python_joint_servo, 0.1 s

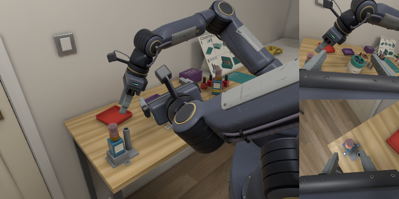R joints -8 47 46 81 121 -59 29, 536 85 228, 36 28 -89, 60 -80 0, 52. L joints 9 -15 -4 139 84 51 68, 368 122 323, 63 -76 -16, -70 -65 30, 110. Torso joints 502. Base. Camera 162 572 564, 43 -77 -47, -89 -45 -7
right.servo_j([-0.132, 0.825, 0.810, 1.422, 2.120, -1.038, 0.503])
right.gripper.move(0.052)
left.servo_j([0.165, -0.258, -0.062, 2.432, 1.464, 0.894, 1.183])
left.gripper.move(0.110)
torso.move(0.502)
base.move(0.000, 0.000, 0.000)

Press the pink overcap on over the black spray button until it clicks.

right.servo_j([-0.129, 0.821, 0.812, 1.427, 2.123, -1.040, 0.503])
